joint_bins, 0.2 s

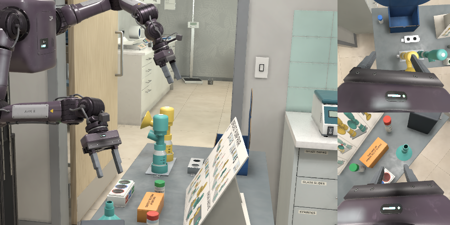R joints -2 18 6 101 15 -73 -151, 523 -437 981, 41 -38 -83, -71 -70 -2, 56. L joints 117 35 -118 96 -59 -1 -37, 616 152 1183, 44 -6 -90, -14 -99 0, 100. Torso joints 891. Base. Camera 920 -1736 1471, -16 96 -22, 98 18 3

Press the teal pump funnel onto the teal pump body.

140 130 145 104 105 129 139 129 128 128 128 128 128 128 128 231 127 128 128 128
